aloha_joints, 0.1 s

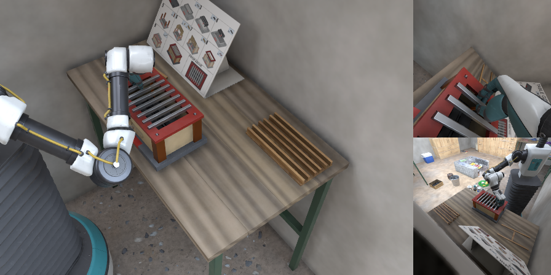R joints 16 53 122 75 -80 -35, 463 -312 148, 21 -8 -97, 48 88 3, 5, tips 14 36 124, 23 55 126, 6 56 125, -10 43 56, -22 41 51. Torso joints 311. Base. Camera -384 -939 1071, 60 27 -76, 41 -91 0
[0.280, 0.934, 2.121, 1.302, -1.394, -0.608, 0.05, 0.014, 0.036, 0.124, 0.023, 0.055, 0.126, 0.006, 0.056, 0.125, -0.010, 0.043, 0.056, -0.022, 0.041, 0.051, 0.311, 0.000, 0.000, 0.000]

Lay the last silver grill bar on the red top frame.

[0.280, 0.935, 2.122, 1.303, -1.394, -0.606, 0.00, 0.015, 0.036, 0.124, 0.023, 0.054, 0.126, 0.006, 0.055, 0.125, -0.010, 0.043, 0.056, -0.021, 0.041, 0.052, 0.311, 0.000, 0.000, 0.000]
